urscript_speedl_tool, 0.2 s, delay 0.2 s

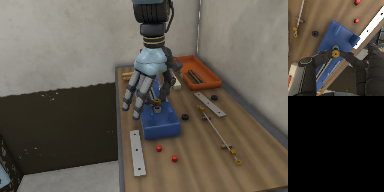R 16 338 557, 0 100 0, -82 0 -58, 18, tips 0 -23 175, 30 99 175, 0 19 178, -30 99 175. Camera 455, -4 50 86, 100 7 0

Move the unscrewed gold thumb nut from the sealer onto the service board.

speedl(in_tool([-0.013, -0.065, -0.084, 0.02, 0.01, 0.99]), a=5)
rq_move(249)
set_thumb([0.000, -0.005, 0.000])
set_index([0.000, -0.013, 0.005])
set_middle([0.000, 0.000, 0.000])
set_ring([0.000, -0.013, 0.005])
